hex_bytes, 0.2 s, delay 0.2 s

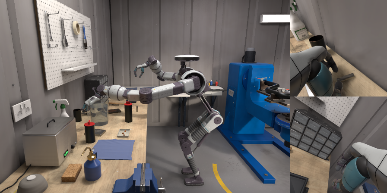R -86 299 2338, -26 96 7, -94 -27 22, 26, tips 22 35 154, 30 81 155, 6 81 154. L -557 563 1776, -38 91 17, 41 -1 91, 16, tips 24 -33 133, 26 -84 135, 8 -54 93. Base. Camera 1472, 0 23 97, 100 1 0

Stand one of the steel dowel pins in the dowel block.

800800800800800800C888008008008008008008008008007F57EB89B800800800DE0800800800800800800800800800800800800
